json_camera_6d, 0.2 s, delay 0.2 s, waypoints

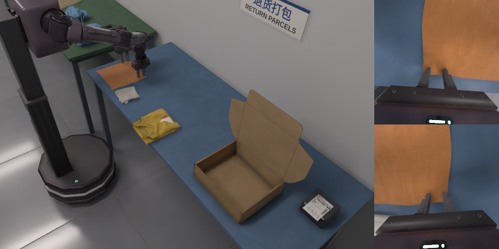R -305 -329 2064, -10 67 74, 79 -40 47, 30. L -434 -449 2183, 0 77 64, -79 39 -47, 30. Base. Camera 2042, 4 -71 -70
{"right": {"position": [-0.305, -0.329, 2.064], "rotation": [-0.606, -0.627, 0.490, 0.790, -0.399, 0.466], "gripper": 0.030}, "left": {"position": [-0.434, -0.449, 2.183], "rotation": [0.610, 0.506, -0.609, -0.792, 0.393, -0.467], "gripper": 0.030}, "base": [0.000, 0.000, 0.000]}

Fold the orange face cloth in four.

{"right": {"position": [-0.298, -0.325, 2.071], "rotation": [-0.603, -0.620, 0.502, 0.793, -0.403, 0.457], "gripper": 0.030}, "left": {"position": [-0.423, -0.447, 2.188], "rotation": [0.616, 0.515, -0.596, -0.788, 0.411, -0.459], "gripper": 0.030}, "base": [0.000, 0.000, 0.000]}
